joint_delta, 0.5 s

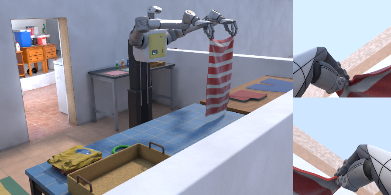R joints 100 61 -82 106 48 -67 81, 773 -153 643, 42 0 -91, 91 -1 42, 0, tips 17 42 135, 26 53 135, 7 55 136, -11 51 131. L joints 100 59 -81 105 48 -67 80, 775 143 642, 42 0 -91, -91 1 -42, 0, tips 17 -44 134, 25 -55 136, 3 -55 136, -11 -51 131. Torso joints 897. Base. Camera 1875 -1914 810, -68 68 -28, 71 70 -3

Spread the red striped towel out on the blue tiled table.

R500500500500501500499500t505540479i492478489m499488494r500500500 L500500500500500500499500t505463480i494524488m502512493r500499500 B500500500
